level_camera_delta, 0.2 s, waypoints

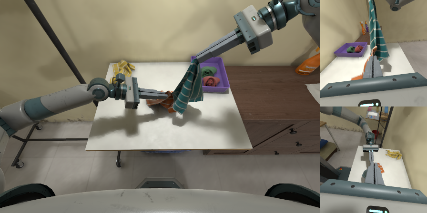R 130 284 378, -77 64 3, 4 0 100, 2. L 16 482 380, 92 35 16, 17 0 -99, 2. Base. Head 0 56. Camera 1447, 0 83 56, 100 0 0

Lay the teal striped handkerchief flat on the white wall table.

R499501500499499501498 L452455502500499501498 B500500501 E500500
